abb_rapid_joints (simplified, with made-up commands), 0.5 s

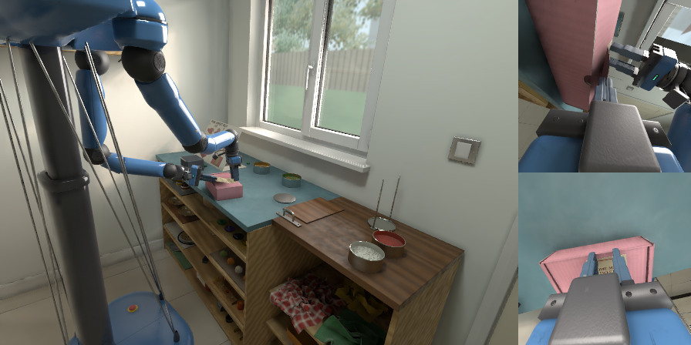R joints -23 35 55 -5 -84 44, 617 -9 899, 13 -5 -99, -35 -94 0, 30. L joints -13 -11 85 97 -23 -10, 512 30 905, 79 -58 -20, 20 -7 98, 0. Torso joints 772. Base. Camera -300 -1030 1416, 69 64 -33, 69 -72 5
T_ROB_R: MoveAbsJ [-23.1,34.8,54.9,-5.3,-84.1,44.0], v10, fine, tool0;
T_ROB_R: g_MoveTo 30.0;
T_ROB_L: MoveAbsJ [-12.5,-11.0,84.9,97.5,-23.4,-9.9], v10, fine, tool0;
T_ROB_L: g_MoveTo 0.2;
Set_torso [772.2];
Set_base [0.0,0.0,0.0];

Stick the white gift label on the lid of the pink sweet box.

T_ROB_R: MoveAbsJ [-23.1,34.9,53.8,-5.5,-83.1,44.2], v10, fine, tool0;
T_ROB_L: MoveAbsJ [-12.2,-12.2,86.0,97.7,-23.7,-10.3], v30, fine, tool0;
T_ROB_L: g_MoveTo 12.2;
